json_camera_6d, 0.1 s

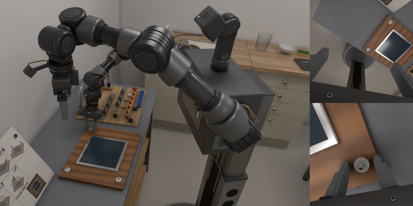R -358 140 1523, -14 90 41, -94 -24 22, 42. L -276 5 850, -7 81 58, -21 -58 79, 110. Base. Camera 1054, 7 -81 -58
{"right": {"position": [-0.358, 0.140, 1.523], "rotation": [-0.300, 0.351, -0.887, -0.944, -0.244, 0.223], "gripper": 0.042}, "left": {"position": [-0.276, 0.005, 0.850], "rotation": [-0.976, 0.065, -0.208, -0.207, -0.581, 0.787], "gripper": 0.110}, "base": [0.000, 0.000, 0.000]}

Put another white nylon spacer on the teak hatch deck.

{"right": {"position": [-0.357, 0.129, 1.515], "rotation": [-0.300, 0.352, -0.887, -0.944, -0.245, 0.222], "gripper": 0.042}, "left": {"position": [-0.275, 0.004, 0.850], "rotation": [-0.976, 0.065, -0.209, -0.207, -0.581, 0.787], "gripper": 0.110}, "base": [0.000, 0.000, 0.000]}
